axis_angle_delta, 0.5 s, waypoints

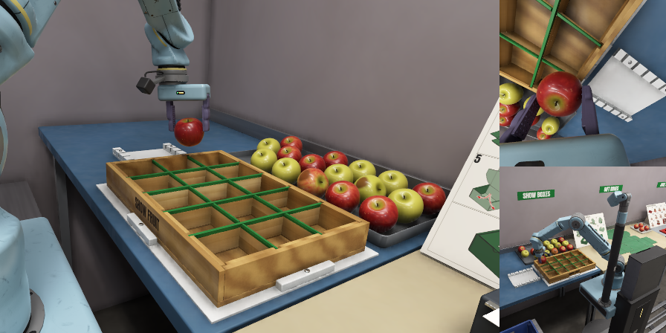R 467 384 122, 1 -14 -99, -69 72 -11, 64. Base. Camera 106 -357 299, 58 75 -30, 80 -59 8

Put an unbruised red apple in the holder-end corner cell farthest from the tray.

position: -10.5 -2.1 -2.1; rotation: -0.22 0.97 0.00 10.6; gripper: 6.1
base: 0.0 0.0 0.0
